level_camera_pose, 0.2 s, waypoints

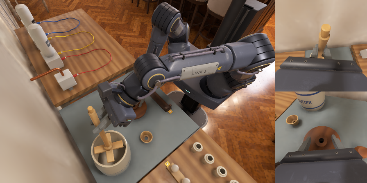R -7 791 474, -35 64 -68, -89 0 46, 72. L -112 428 176, -66 67 -34, -46 0 89, 17. Base. Camera 858, 1 82 57, 100 -2 0
R498698369465564432411500546072 L472607294434567466454500589017 B500500500

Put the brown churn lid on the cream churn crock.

R498703368 L472614294434567466454500589000
